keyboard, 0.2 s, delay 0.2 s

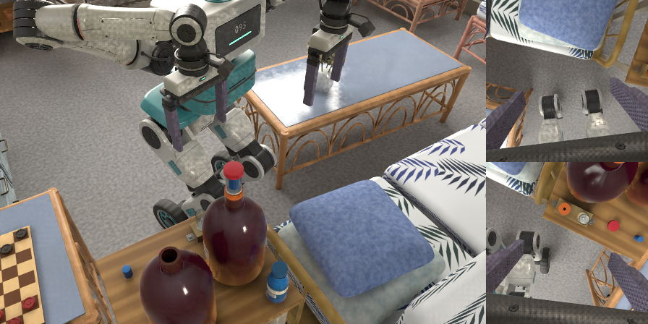R -96 600 687, 1 100 -1, -68 0 -74, 128. L 211 589 844, 0 100 0, -62 0 -78, 128. Base. Camera 1539, 0 72 70, 100 -1 0

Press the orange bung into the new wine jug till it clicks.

R> d12 f46 s7 k2 e7 l1 x57
